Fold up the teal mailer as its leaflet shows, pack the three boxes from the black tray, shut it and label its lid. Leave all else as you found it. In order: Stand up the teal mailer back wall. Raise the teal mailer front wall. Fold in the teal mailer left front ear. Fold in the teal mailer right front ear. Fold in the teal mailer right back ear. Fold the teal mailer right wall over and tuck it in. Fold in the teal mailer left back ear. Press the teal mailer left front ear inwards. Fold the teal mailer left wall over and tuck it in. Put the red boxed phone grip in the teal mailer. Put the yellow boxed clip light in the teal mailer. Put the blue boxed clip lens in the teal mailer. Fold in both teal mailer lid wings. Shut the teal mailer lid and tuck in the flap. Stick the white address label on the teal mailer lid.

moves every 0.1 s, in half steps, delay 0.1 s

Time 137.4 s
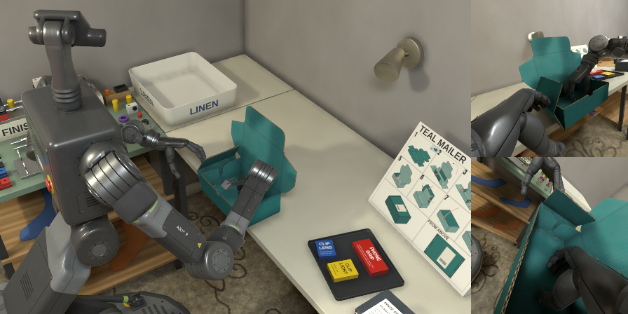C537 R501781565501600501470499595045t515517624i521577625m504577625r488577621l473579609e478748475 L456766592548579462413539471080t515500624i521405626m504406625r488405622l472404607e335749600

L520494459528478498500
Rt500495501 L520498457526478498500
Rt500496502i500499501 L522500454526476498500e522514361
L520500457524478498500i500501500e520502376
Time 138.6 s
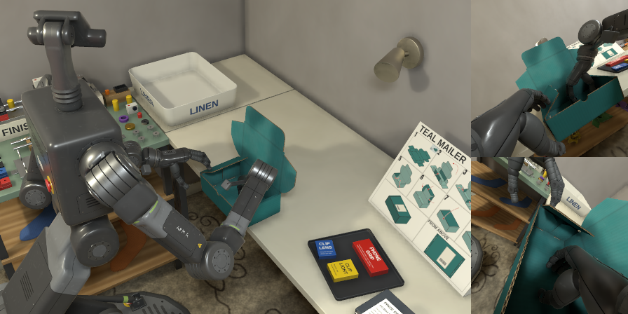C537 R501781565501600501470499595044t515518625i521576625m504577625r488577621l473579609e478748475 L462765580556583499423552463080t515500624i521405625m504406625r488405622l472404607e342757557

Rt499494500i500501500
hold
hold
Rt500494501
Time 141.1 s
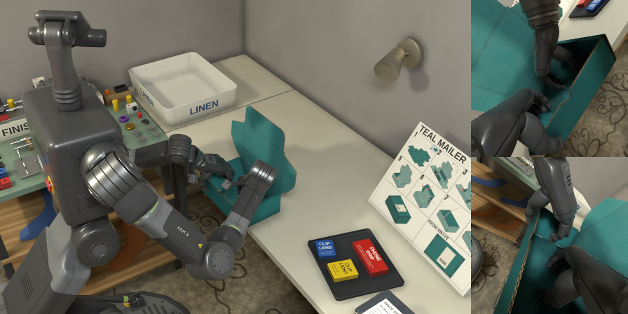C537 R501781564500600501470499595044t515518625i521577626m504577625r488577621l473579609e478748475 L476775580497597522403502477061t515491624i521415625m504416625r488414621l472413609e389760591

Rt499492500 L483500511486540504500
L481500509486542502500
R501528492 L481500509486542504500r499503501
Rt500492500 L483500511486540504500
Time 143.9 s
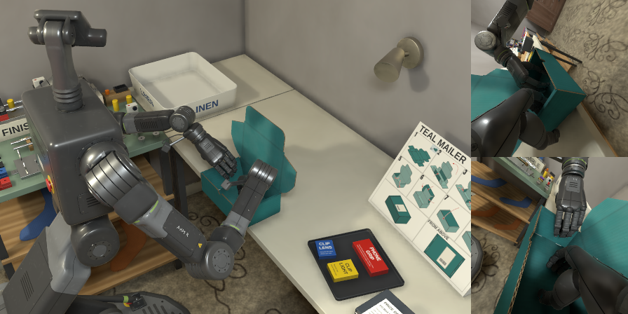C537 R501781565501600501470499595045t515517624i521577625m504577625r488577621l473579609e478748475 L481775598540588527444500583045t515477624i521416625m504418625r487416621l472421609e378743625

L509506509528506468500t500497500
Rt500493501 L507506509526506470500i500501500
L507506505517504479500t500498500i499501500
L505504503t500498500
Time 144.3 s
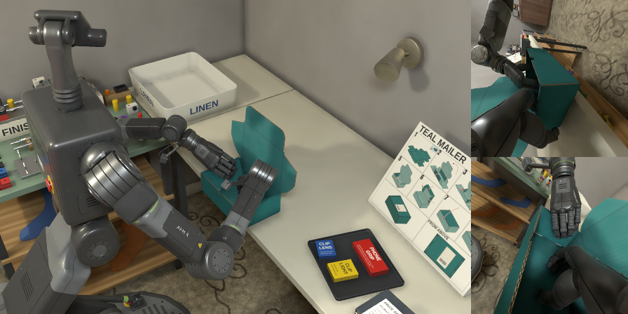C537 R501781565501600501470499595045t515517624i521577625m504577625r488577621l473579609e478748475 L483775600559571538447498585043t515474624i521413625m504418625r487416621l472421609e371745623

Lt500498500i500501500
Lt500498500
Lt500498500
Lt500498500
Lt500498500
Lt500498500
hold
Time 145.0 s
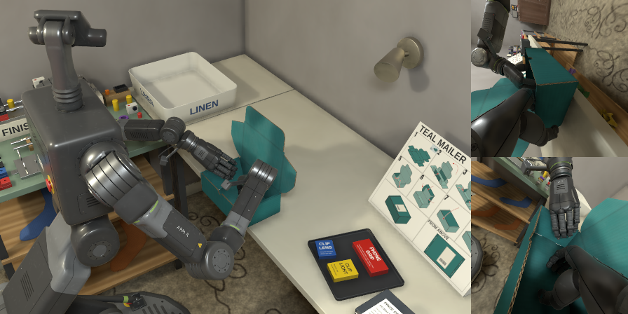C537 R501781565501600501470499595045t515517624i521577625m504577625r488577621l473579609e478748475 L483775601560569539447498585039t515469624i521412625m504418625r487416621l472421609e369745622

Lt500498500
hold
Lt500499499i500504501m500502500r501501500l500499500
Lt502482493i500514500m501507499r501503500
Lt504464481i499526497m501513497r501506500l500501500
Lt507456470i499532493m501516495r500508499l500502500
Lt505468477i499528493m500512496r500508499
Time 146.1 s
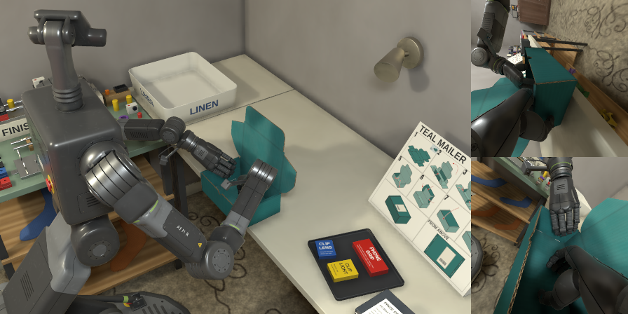C537 R501781565501600501470499595045t515517624i521577625m504577625r488577621l473579609e478748475 L483775601560570539447498585007t517450618i521427624m504428623r488428620l473423609e369745623

Lt505471478i499518495m500509498r500499501
Lr500496501l500499500
Rt500495501 L503498495t506468476i500522493m501513496r500506499l500503500
L504498497i500523492m501514496
Lt506468476m501515496
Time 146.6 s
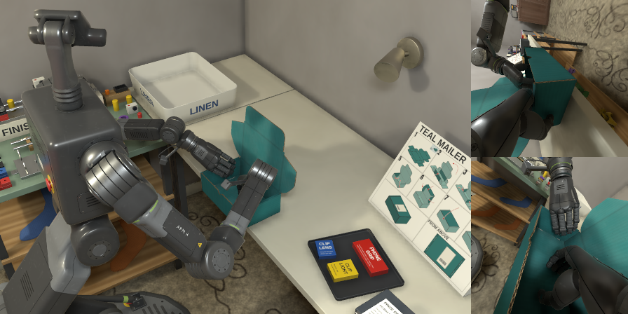C537 R501781565501600501470499595045t515517624i521577625m504577625r488577621l473579609e478748475 L483775601560570539447498585003t517448617i521430624m504430624r488428621l473425609e369745623

L504500497t506467475i499524492l500503500
Lm500515495l500503500
Lr500506499l500503500
hold
hold
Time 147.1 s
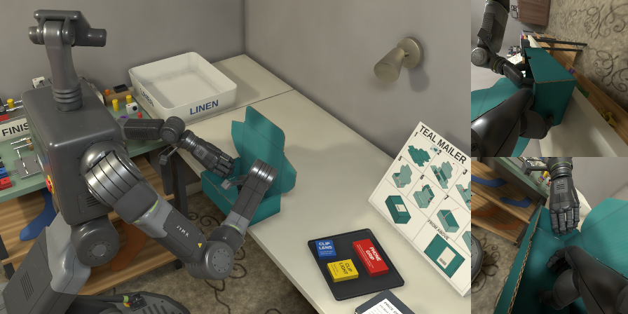C537 R501781565501600501470499595045t515517624i521577625m504577625r488577621l473579609e478748475 L483775601560569539448498585003t517448619i522430625m504430624r488430621l473431609e369745623

L504504499t504472480i499520494m501513496l500499500
L504508499t502477486i499516496m501510497r500504499
L502514500t501484491i499512497m500508497r500503499
L502520500t501488494i499509498m500507498
L504526501t501490495i500507498m500506498r501502500
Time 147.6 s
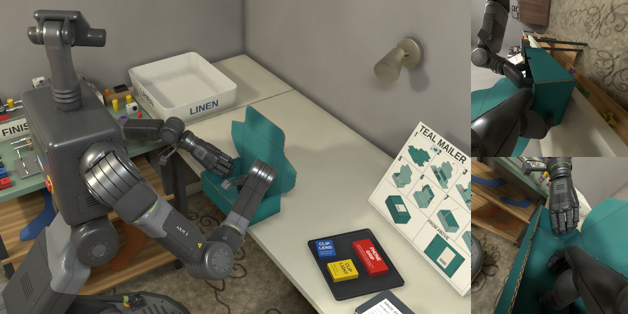C537 R501781565501600501470499595045t515517624i521577625m504577625r488577621l473579609e478748475 L483775601561569539448498585004t516448619i521430625m504430624r487430621l473430609e369745623

L504530501t501492497i500506499
L502532502t502492497i500505499m501505499r500501500
L502534502t502491496i500505499m500504500r500503499
L503536504i500506499l500501500
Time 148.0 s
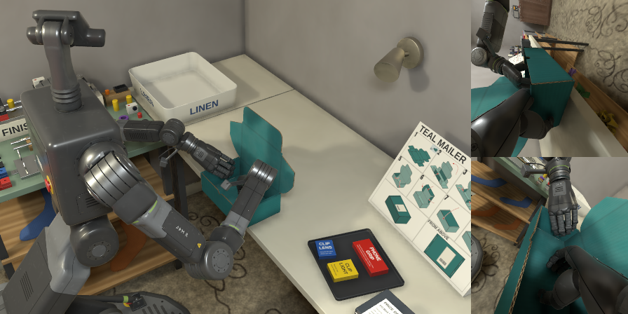C537 R501781564501600501470499595044t515518624i521577625m504577625r488577621l473579609e478748475 L483777601561569538447499585005t514451620i521431625m504431624r488431621l473430609e369745623

L501536504m500504499r500502500
L501536504i500505499
Lt504490496l500501500
Rt501494500 Li500504499r500502500
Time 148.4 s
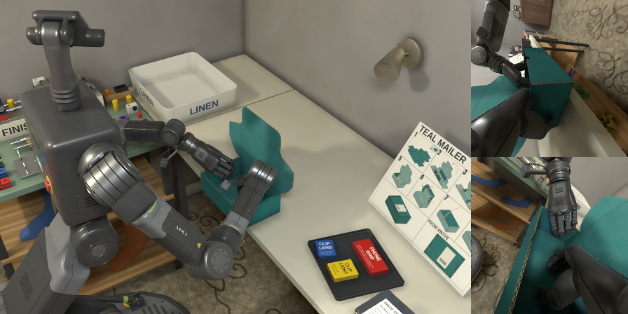C537 R501781564501600501470499595044t515518624i521577625m504577625r488577621l473579609e478748475 L483777601561570537447500585005t513451620i521432624m504432624r487431621l473430609e369745623

hold
Ll500501500
R501526494 L501532506i500504499r500503499
R501514496500500502500i500500501 L503516504504500499500
R504502501500500500500 L505502503500500500500
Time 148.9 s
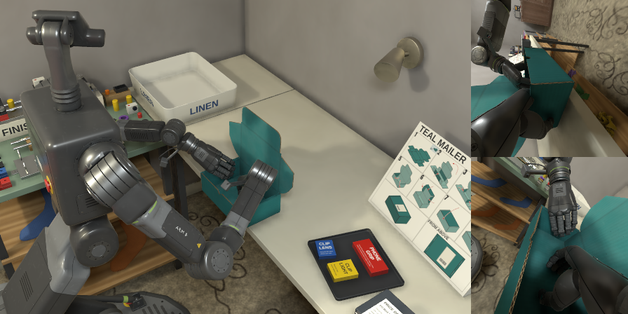C537 R501781564501600501470499595045t515517623i521577625m504577625r488577621l473579609e478748475 L483778601560571537447501585005t513452621i520432624m504432624r487432622l473431609e369745623

R513498520500502500500t502494502m501500501 L513500516
R524498539 L520500529
R530500554500504500500t500502501 L526500539504502497500r500502500
R530500554500504498500t499504500 L524500541502504498500t502490496
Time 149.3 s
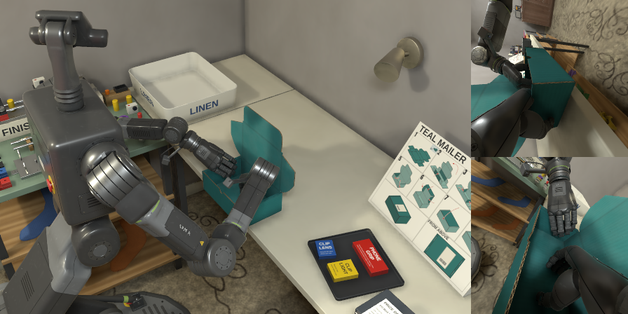C537 R503781568500600501471499596051t517511625i521577626m504577626r488577621l473579609e479747478 L485777603560572536447501585005t514452621i521432624m504432624r487432621l473431609e370744625

R520500538t498506499m500500499 L524500541
Rt499505499 L524500539r500503499
L516500524i500505499m500504499
Ri500500499 L508500511
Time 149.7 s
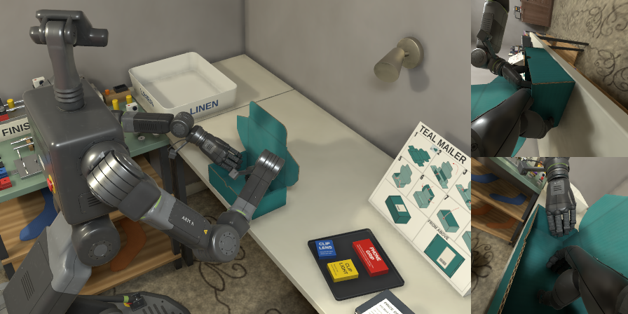C537 R507781576501600500472500596046t515515625i521577626m505577625r488577621l473579609e481745486 L489777610561571535449501586005t514452621i521431624m504431624r487432622l473431609e374740628

hold
R500500498 Ll500501500
Rt500499500 Lt502489495
Rt500493500i500506500m499506500r500506500l500505500 Lt501495498i500503500m500502500r500501500
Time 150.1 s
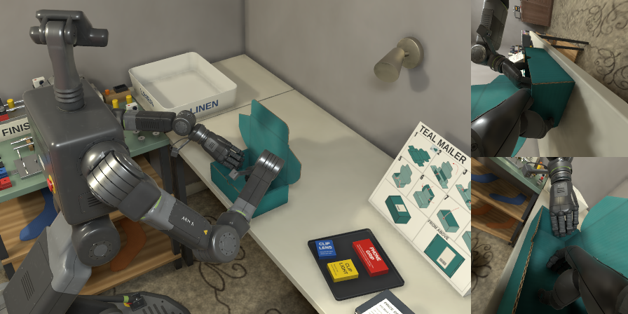C537 R507781576501600501472500596044t515518624i521577625m505577625r488577621l473579609e481745486 L491777613561571535449501586005t514452621i521431624m504432625r487432622l473432609e375739629

R500498498t500488500i500508501m499508501r500509500l500508500 L502500500500500500500t501500500i500499500m500500501r500500501l500499500
R502498498t500488500 Lt500501500m500499500r500499500
Rt500494500m500504500 Lt500502500i500498500m500498500r500498500l500498500
Rt499500500r500501500l500501500 L500500498t500502500i500498500m500498499r500497499l500497500
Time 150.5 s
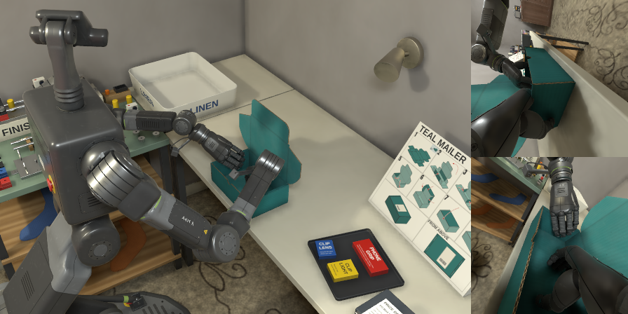C537 R508781576501600501472500596063t515506624i521585626m504584626r487586622l473587609e481745486 L491777613560572535449501586008t514453622i521430625m504430625r487431622l473431609e375739629

R498496498t500502500 L497498494t500503500i500497500m500497500r500497500l500496500
R498494498t500502500 L497496494502502498500t500516502i500491500m500492500r500492500l500492500
R498494498 L497494494t500527503i500485501m500486501r500488500l500488500
R498478498 L501486494t501530502i500483500m500484500r500485500l500486500
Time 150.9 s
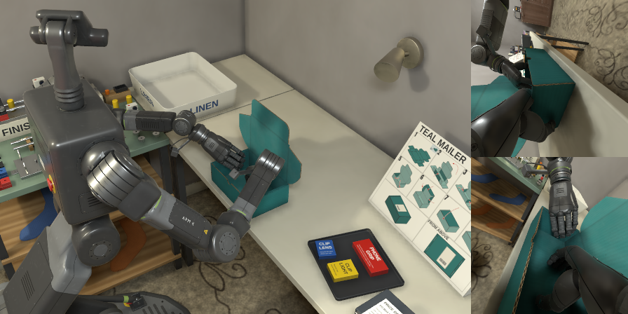C537 R508781575501600501472500596063t515508624i521585626m504586625r487586622l473588609e481745486 L491777612561571535450501586024t514463623i521424625m504424625r487425622l473424609e375739629

R500448498 L504474489t501521501i500489500m500490500r500491500l500491500
R500416498 L506458485498500502500i500497500m500497500r500497500l500498500
R499396496 L502448484495500507500t500505500i500502500m500502500r500502500
R507402479500508502500 L496438484490498516500i500504500m500504500
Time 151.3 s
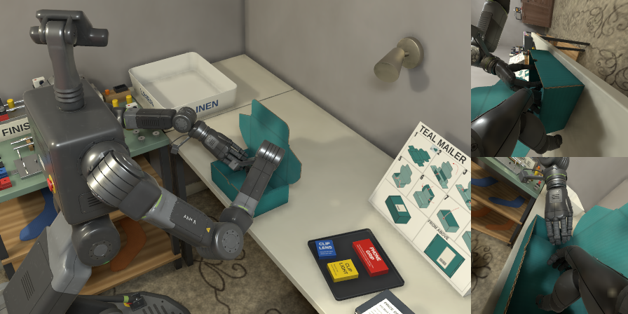C537 R508772575501600501473500596062t515508624i521585626m504586625r487586622l473588609e483743486 L491773611561571535450501586061t515487625i521410625m504412625r487414622l473413610e376739629

R525426448500520502500 L484432486483496525500i500504500
R538458416500530500500 L478432491478492530500i500504500
R544480399500534500500 L476438502474486528500m500501500
R545492394500536500500 L477450511471482524500
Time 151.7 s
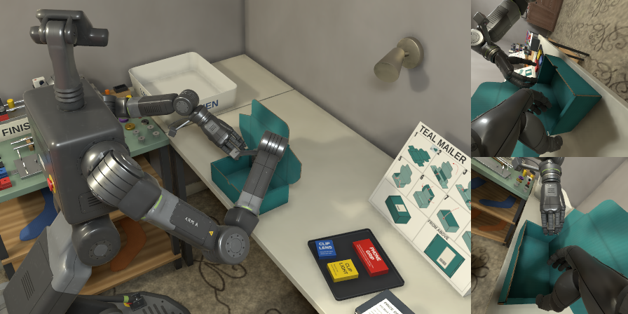C537 R513757565501600501486499599062t515508624i521585626m504586625r487586622l473588609e487740480 L488760608547584527446502584059t515490625i521416625m504416625r487416622l473414610e381734633

R547496394500538502500 L479456521469476521500
R550498398500538500500e482506422 L481464525470474517500
R552500401500538500500e482504430 L482464529470472515500
R555500409498538500500e483500440 L481462533470476515500
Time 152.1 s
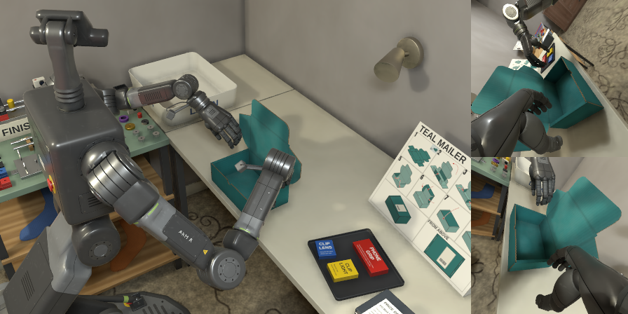C537 R522757545501600501512499599062t515508624i521585626m504586625r487586622l473588609e485741463 L484753612532594515433511573058t515490624i521416625m504416625r487416622l473414610e381730636

R561502420498540500500 L480454541470482515500
R565502434500540500500 L484456543479498507500
R571506447500540500500 L493464537490518499500
R575506457500540500500 L502476526503534492500
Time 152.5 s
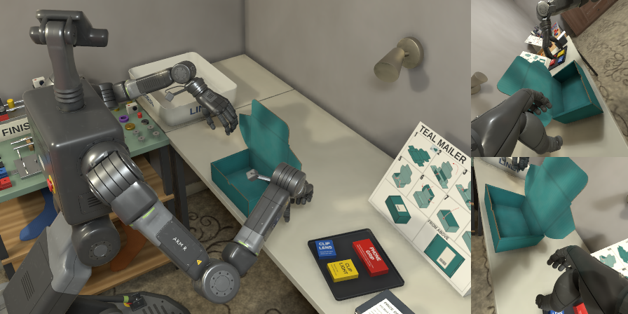C537 R533757531501600501534499594062t515508624i521585626m504586625r487586622l473588609e482741453 L480746618524597502426517565058t515490624i521416625m504416625r487416622l473414610e380726639

R577506462498540500500 L507484517510540486500
R580508466498542500500 L508488511514540486500
R578508468500540500500 L507490509514538486500
R579508470500540498500 L509492509514538486500
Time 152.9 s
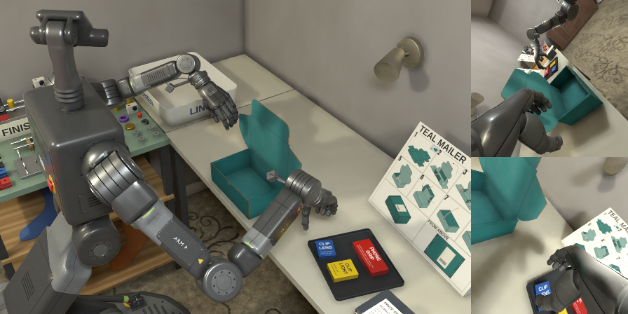C537 R550759523500600500561500579062t515508624i521585626m504586625r487586622l473588609e484739453 L482742623532595500447518583058t515490624i521416625m504416625r487416622l473414610e383724640

R578508468500540498500 L509494509514538484500
R578506468500540498500 L509496507516536484500
R576506469500540500500 L509496507516536484500
R576506469500540500500 L507496507516536486500
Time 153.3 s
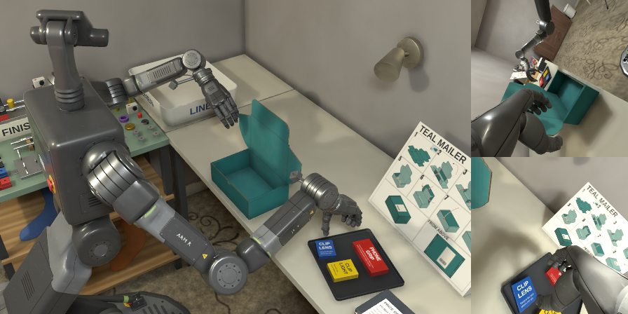C537 R564761518500600500578500563062t515508624i521585626m504586625r487586622l473588609e487738457 L484741624541591500469514594058t515490624i521416625m504416625r487416622l473414610e388723639

R578508468500540500500 L509496507516538486500
R578508468500540498500 L509496507516538486500
R579506470498540498500 L509494507516538484500
R561504475498532498500 L509494507516536484500
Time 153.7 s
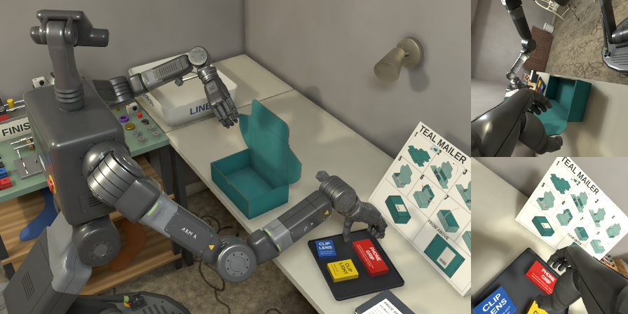C537 R581763511499600500593500537062t515508624i521585626m504586625r487586622l473588609e492734463 L487740626550586497497505600058t515490624i521416625m504416625r487416622l473414610e393722639

R532500487500518498500 L509496509516536484500
L509496509516538486500
L509496507514538486500
L507494505512530488500
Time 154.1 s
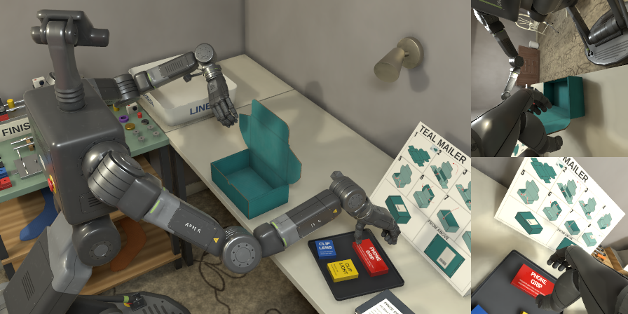C537 R587764508500600500597500526062t515508624i521585626m504586625r487586622l473588609e495730468 L489740627558581492522493597058t515490624i521416625m504416625r487416622l473414610e398719639

hold
hold
L498498500500500500500
L498498500
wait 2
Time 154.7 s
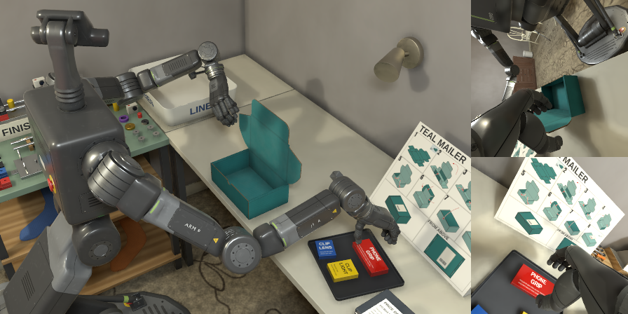C537 R587764508500600500597500526062t515508624i521585626m504586625r487586622l473588609e495731467 L490739628560579489531488594058t515490624i521416625m504416625r487416622l473414610e401718638

hold
L496498499
R496496499 L494496499
L494496499
hold
R498498500
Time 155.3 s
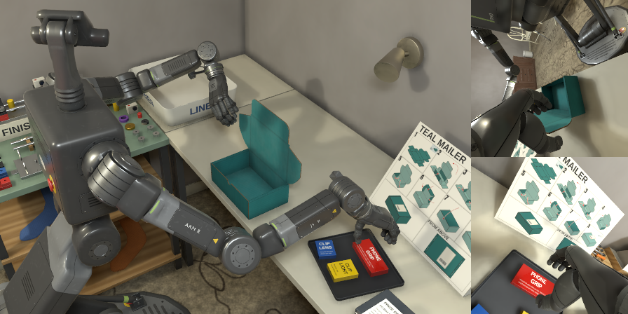C537 R587763508500600500597500526062t515508624i521585626m504586625r487586622l473588609e495731467 L490739628560579490531488594058t515490624i521416625m504416625r487416622l473414610e401718638

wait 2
R498530500500502500500
R500562498
R500578498
R500564498
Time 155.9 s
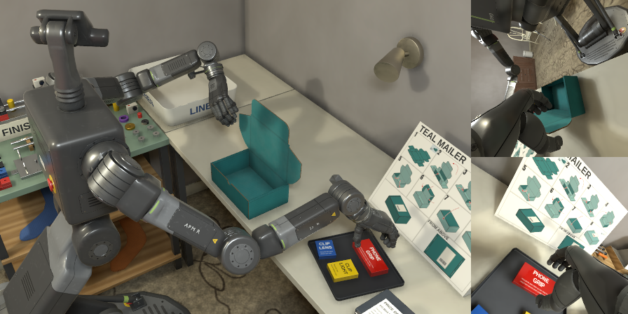C537 R587769508500600500597500525062t515508624i521585626m504586625r487586622l473588609e494732468 L490739628560579490531489594058t515490624i521416625m504416625r487416622l473414610e401718638

R498548500
R498534500
R498518500
hold
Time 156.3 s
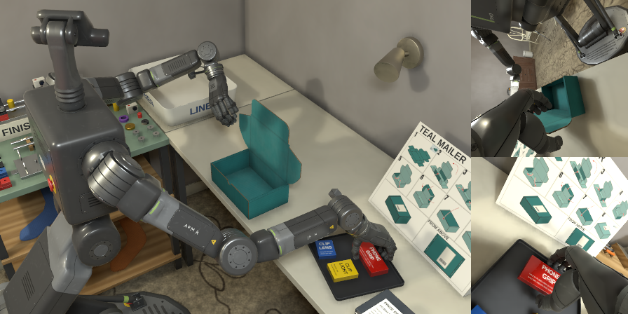C537 R587780508500600500597500525062t515508624i521585626m504586625r487586622l473588609e493734469 L490739628560579490531489594058t515490624i521416625m504416625r487416622l473414610e401718638

hold
hold
Rt500505500i500497500m500495500r500495500l500495500
hold
Rt500505500m500495500r500495500
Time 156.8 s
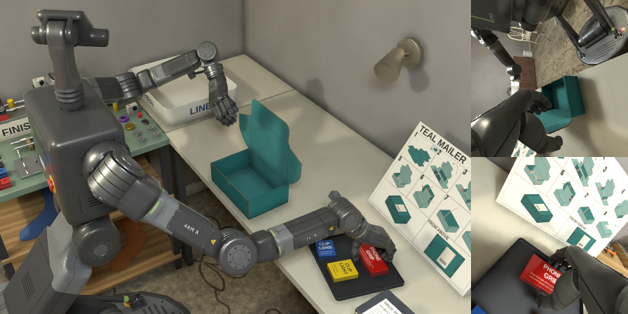C537 R587781508500600500597500525061t515509624i521585626m504585625r488585622l473587609e492734470 L490739628560579490531489594058t515490624i521416625m504416625r487416622l473414610e401718638

R498498498t500504500i500496500m500495500r500495500l500496500
Rt500504500i500496500m500495500r500495500l500496500
Rt500504500i500496500m500495500r500495500l500496500
Rt500499500i500495500m500501500r500495500l500496500
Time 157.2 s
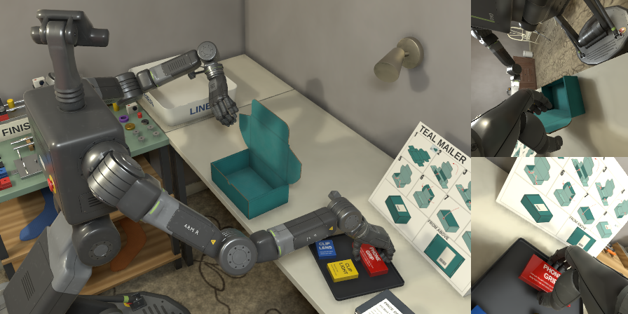C537 R587781508500600500597500525051t515514624i521581626m504579625r488579622l473580609e492734469 L490739628560579490531489594058t515490624i521416625m504416625r487416622l473414610e401718638

Ri500494500m500501500r500501500l500496500
Ri500494500l500496500
Ri500498500m500499500r500499500l500497500
Rt500508499i500497499m500498499r500499500
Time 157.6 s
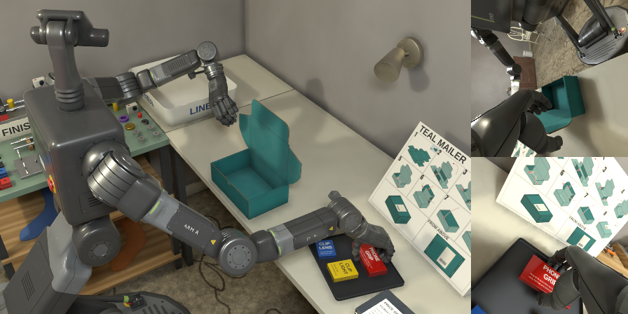C537 R587781508500600500597500525051t515512625i521577626m504579625r487578622l473575609e492734469 L490739628560579490531489594058t515490624i521416625m504416625r487416622l473414610e401718638

Rt501514499i500494499m500497500
Rt501517498i500492498m500496499r500498500
Rt501514498
Rt500515498i500489498m500495499r500497499l500498500
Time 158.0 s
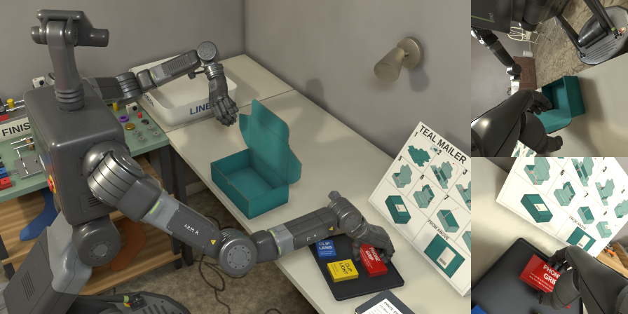C537 R587781508500600500597500525047t516515624i521577626m504577625r487577622l473574609e492734469 L490739628560579490531489594058t515490624i521416625m504416625r487416622l473414610e401718638

hold
hold
R498454500
R492412503500498500500
R475398510500486498500
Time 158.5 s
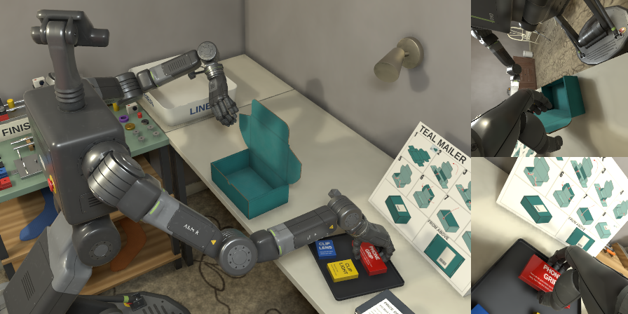C537 R587777508500600500597500525047t516514624i521576625m504576625r487576621l473572609e492734469 L490739628560579490531489594058t515490624i521416625m504416625r487416622l473414610e401718638

R450424517500472500500
R435454524500462502500
R431472526500460502500
R429486529500458500500
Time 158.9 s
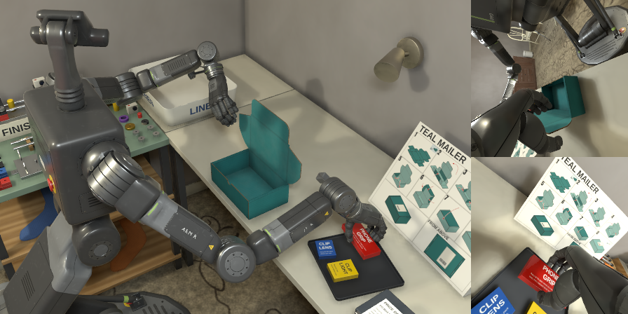C537 R578763512500600500591500542047t515514624i522576625m504576625r487575621l473572609e492734464 L490739628560579490531489594058t515490624i521416625m504416625r487416622l473414610e401718638

R429488527500458500500
R429488527500458500500
R429488529500458502500
R429490529500458502500
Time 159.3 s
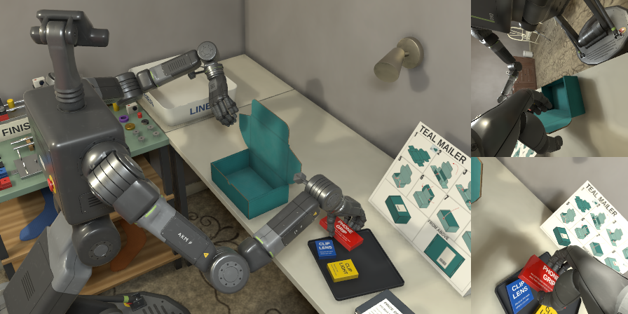C537 R565761517501600499575500566047t515514624i522576625m504576625r487575621l473572609e488737458 L490739628560579490531489594058t515490624i521416625m504416625r487416622l473414610e401718638

R429488529500458502500
R429488527500460500500
R431488526502460500500
R431488526502458502500
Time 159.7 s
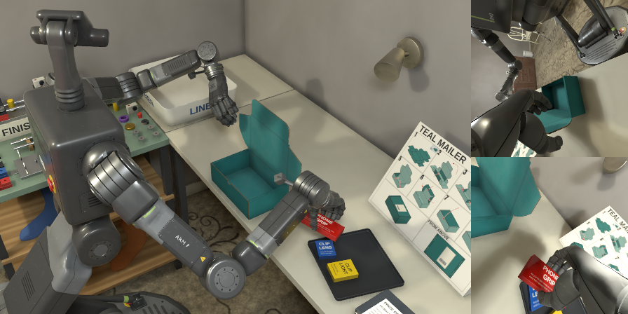C537 R551759523501600499555500584047t515514624i522576625m504576625r487575621l473572609e485738454 L490739628560579489531489594058t515490624i521416625m504416625r487416622l473414610e401718638

R431488526500458502500
R430488531500460500500
R429490537500460500500t502515498i499490499
R428490547500458502500
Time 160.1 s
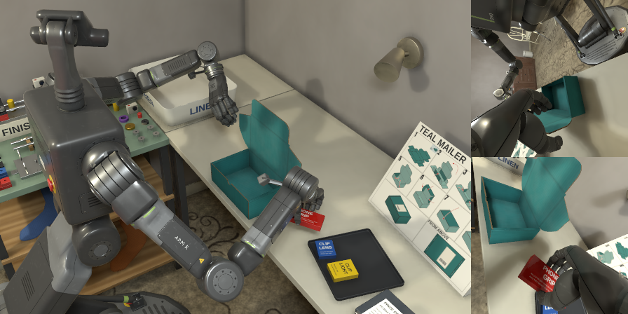C537 R538758528501600500530500596047t515514624i522576625m504576625r487575621l473572609e484739453 L490739628560579490531489594058t515490624i521416625m504416625r487416622l473414610e401718638

R430490557500458502500
R432492571500460500500
R434496585500462500500
R435498594500464500500
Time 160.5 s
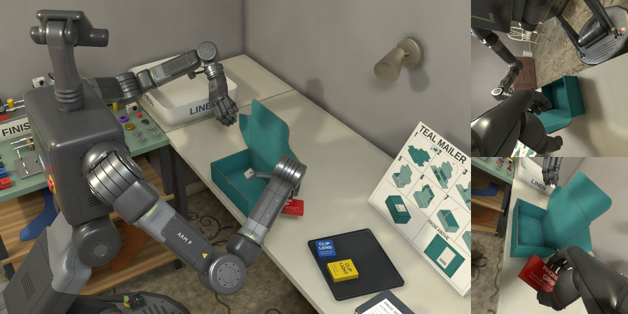C537 R525757540500600500503500600047t516514624i521576626m504576625r487575621l473572609e485739458 L490739628560579490531489594058t515490624i521416625m504416625r487416622l473414610e401718638

R440498600500466502500
R444498603502468500500e505502590
R444500603502468500500
R442500603502468500500
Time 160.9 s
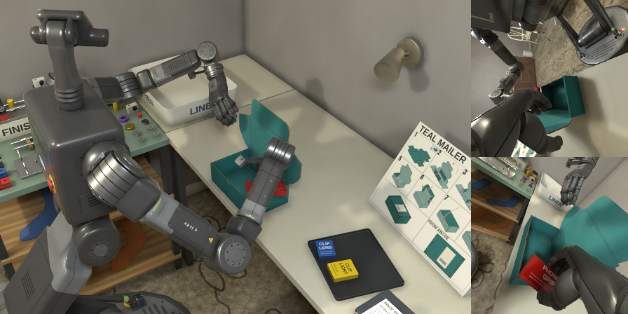C537 R513757560500600500480500598047t516514624i521576626m504576625r487575621l473572609e488740473 L490739628560579490531489594058t515490624i521416625m504416625r487416622l473414610e401718638

R444500601500468500500
R442500601500468500500e507474588
R444502599500470500500t500515498m501495499r500500501e508466582
R452516588502472500500e499472573
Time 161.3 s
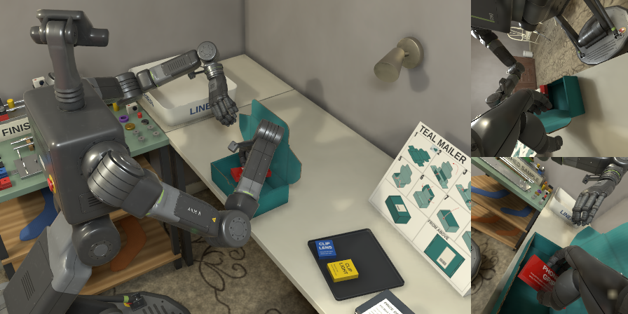C537 R502758580500600499459501591047t516514624i521576626m504576625r487575621l473572609e488737491 L489739628560579489531489594058t515490624i521416625m504416625r487416622l473414610e401718638

R460534573502478500500
R474556542502486500500r500498500
R488570516
R498578498
